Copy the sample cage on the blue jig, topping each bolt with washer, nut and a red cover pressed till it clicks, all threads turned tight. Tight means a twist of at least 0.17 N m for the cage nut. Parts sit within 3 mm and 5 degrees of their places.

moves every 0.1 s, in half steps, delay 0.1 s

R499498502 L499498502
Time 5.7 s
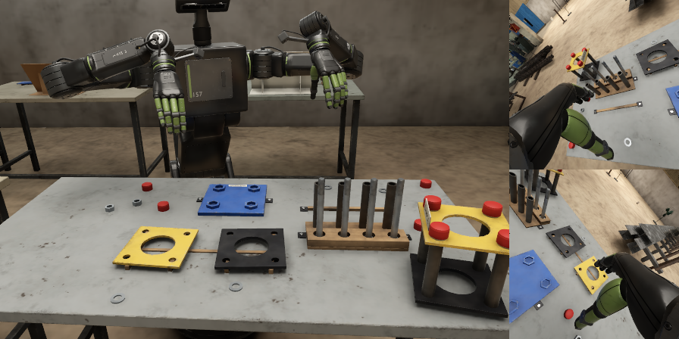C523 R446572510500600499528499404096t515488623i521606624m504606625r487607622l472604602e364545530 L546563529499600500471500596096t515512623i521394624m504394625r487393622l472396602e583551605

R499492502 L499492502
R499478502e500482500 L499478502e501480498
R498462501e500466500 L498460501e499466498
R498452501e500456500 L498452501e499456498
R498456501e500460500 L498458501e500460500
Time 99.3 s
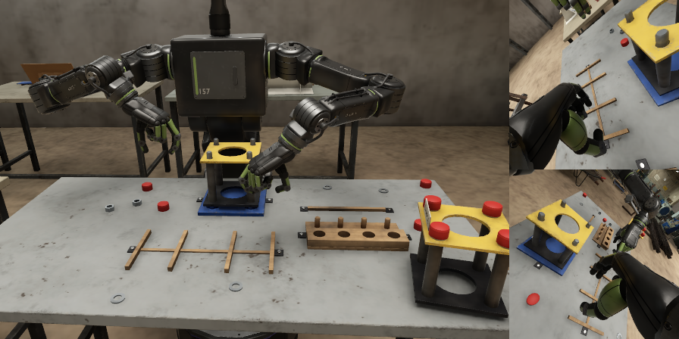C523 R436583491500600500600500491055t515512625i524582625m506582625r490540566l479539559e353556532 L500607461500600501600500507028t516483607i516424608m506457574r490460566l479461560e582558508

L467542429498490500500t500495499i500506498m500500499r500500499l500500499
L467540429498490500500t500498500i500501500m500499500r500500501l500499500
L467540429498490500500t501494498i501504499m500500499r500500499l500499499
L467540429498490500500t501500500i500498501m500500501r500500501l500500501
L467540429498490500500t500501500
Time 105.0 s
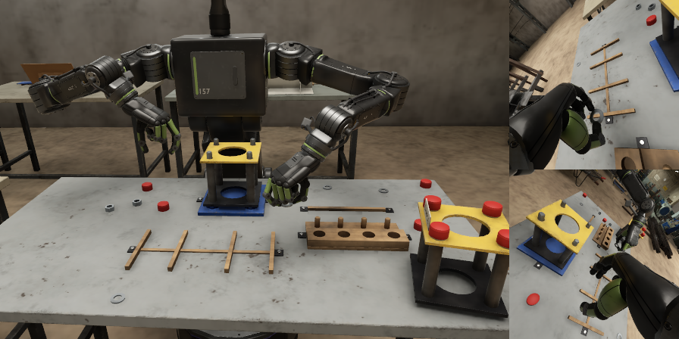C523 R436583491500600500600500491055t515512625i524582625m506582625r490540566l479539559e353556532 L517606460499600500596501529013t518473607i518435608m506455564r490458558l478459552e592554519

L562448577
L562448577
L562448577
L562448577
L561450575502500502500
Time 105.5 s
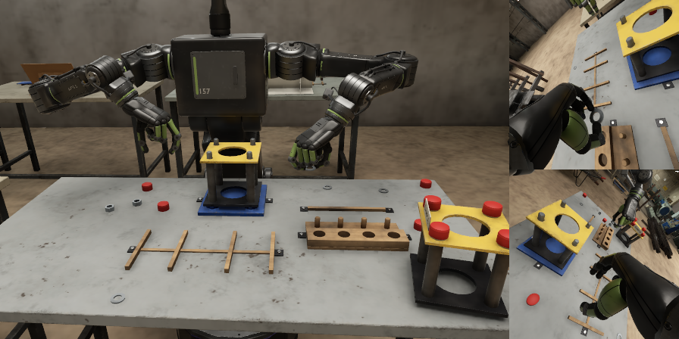C523 R436583491500600500600500491055t515512625i524582625m506582625r490540566l479539559e353556532 L534593481500600500596500529013t518473607i518435608m506455564r490458558l478459552e605543543

L557458568
L545468555
L526480533
hold
hold
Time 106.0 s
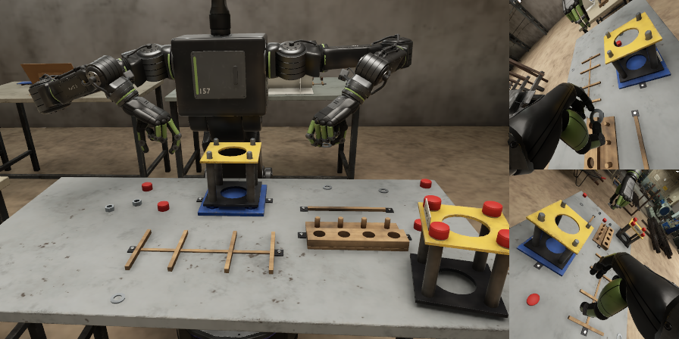C523 R436583491500600500600500491055t515512625i524582625m506582625r490540566l479539559e353556532 L543586493499600501596501529013t518473607i518435608m506455564r490458558l478459552e607537560

hold
hold
hold
Ri500501500m500499500
Rt500495501i498506501m499489496
Rt500487501i496515501m498474483
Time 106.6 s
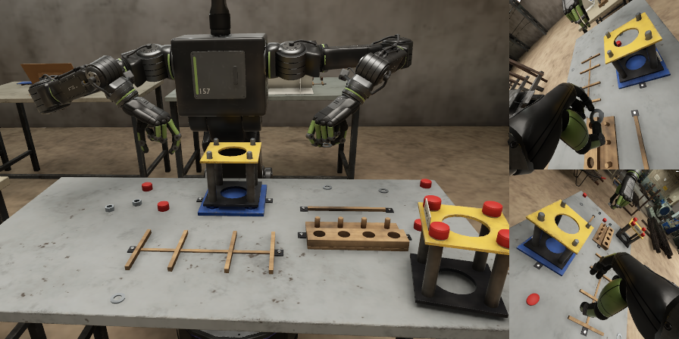C523 R436583491500600500600500491055t515511625i523584626m506579624r490540566l479539559e353556532 L543586492499600501596501529013t518473607i518435608m506455564r490458558l478459552e607537559

Rt500480499i494520499m499467464
Rt500482497i493516497m501476459
Rm501488472
hold
Rt500498500m500499494
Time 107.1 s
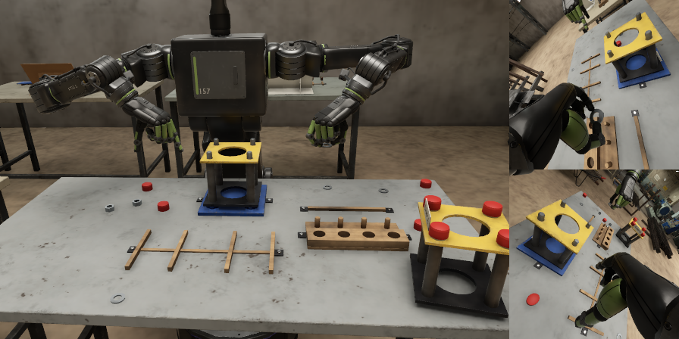C523 R436583491500600500600500491069t515489623i515603625m506543579r490540566l479539559e353556532 L543586492499600501596501529013t518473607i518435608m506455564r490458558l478459552e607537559

Ri500503499m500500495
hold
R497506490500506500500t500516502i500489501
R492520467500516500500t500516501i500488501
R487534441500528500500t500513499i500488499
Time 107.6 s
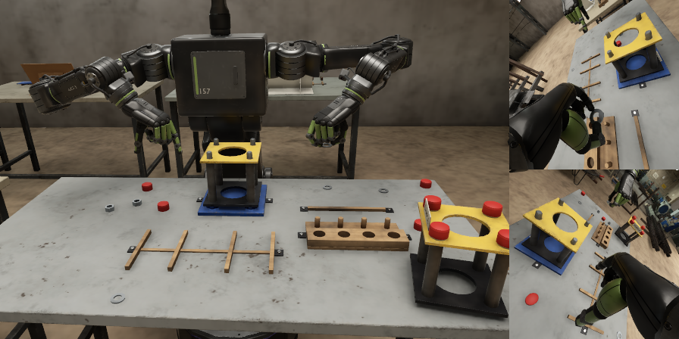C523 R435585487500600500599500485054t515500625i515594626m506543574r490540566l479539559e353557531 L543586492499600501596501529013t518473607i518435608m506455564r490458558l478459552e607537559

R483544426500536500500t500508493i500489489
R482550418500542500500t501510486i501487482
R482554416498546500500t501510484i501489485
R480554416498548500500t501510488i500497492
R480554418498550500500t500505494i500497498
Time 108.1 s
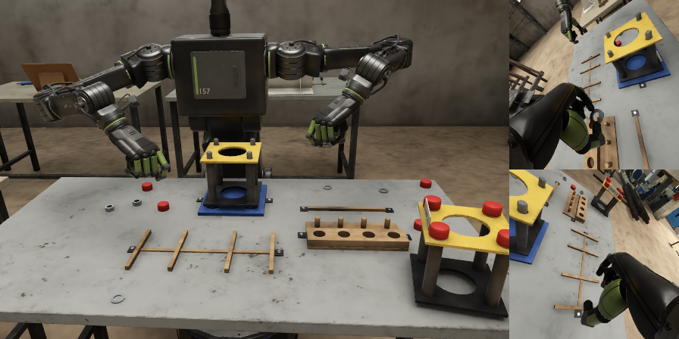C523 R431599465500600501586500449030t516516608i516577608m506543574r490540566l479539559e357562528 L543586492499600501596501529013t518473607i518435608m506455564r490458558l478459552e607537559

R482554416498552500500t500503499
R484552415498552500500t500502500
R484554415498552500500t500501500i500499500
R484554415498552500500t500503499i500497499m500500499e540520467
R485552413498554500500t500500499i500499501m501500500
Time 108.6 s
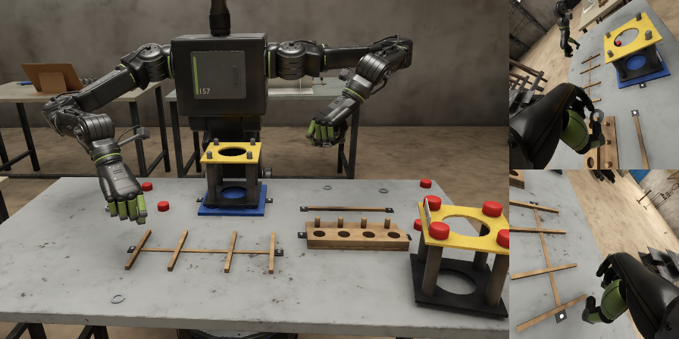C523 R427614442500600501553501415024t516520606i516574607m506543574r490540566l479539559e366568521 L543586492499600501596501529013t518473607i518435608m506455564r490458558l478459552e607537560

R486550415498554500500t500499500
R486552415498554502500
R486552415496554502500
R486550421496550500500i500500499m499500500
R488544437498542500500
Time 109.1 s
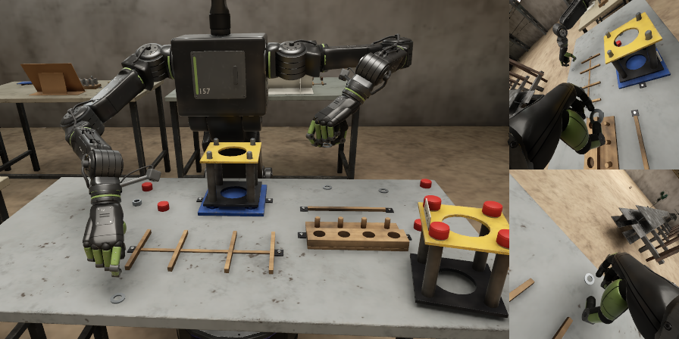C523 R424628419500600500508500400025t516519606i516574608m507543574r490540566l479539559e384574510 L543586492499600501596501529013t518473607i518435608m506455564r490458558l478459552e607537560

R491530459498530500500
R496512480498516500500 Lt498498498i500505497r499499499
hold
hold
hold
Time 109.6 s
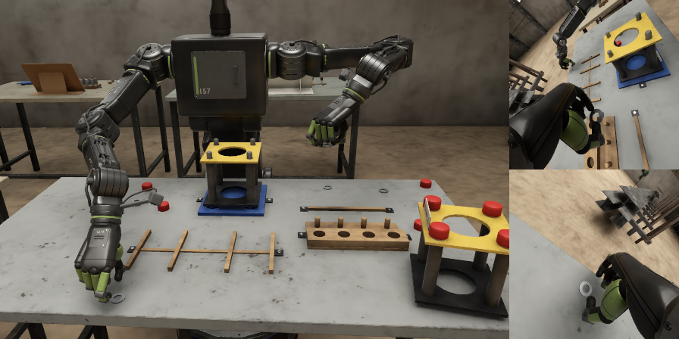C523 R423632413500600499494499400025t516519606i516574607m506543574r490540566l479539559e392574507 L543586492499600501596501529013t516473607i517435608m506455564r490458557l478459552e607537560

R500510504
R502520504498500500500
R502526504
R500524504
R498518504
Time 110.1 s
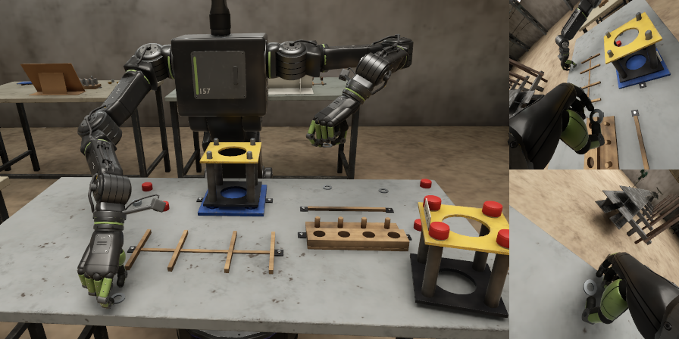C523 R424637413500600499494499400025t516519606i516574607m506543574r490540566l479539559e393577508 L543586492499600501596501529013t516473607i517435608m506455564r490458557l478459552e607537560

R498512502
hold
Ri500501501
Rt501500500
hold
Rt501505500i500496501
hold
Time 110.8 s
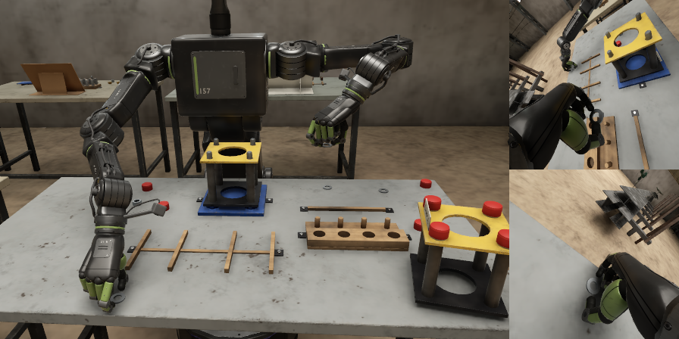C523 R424638413500600498494498400024t516519606i517574607m506543574r490540566l479539559e394577508 L543586492499600501596501529013t516473607i517435608m506455564r490458557l478459552e607537559

R498502504
Ri501496500
Rt500502500i501495500
Rt500502500
Rt500503501i500496501
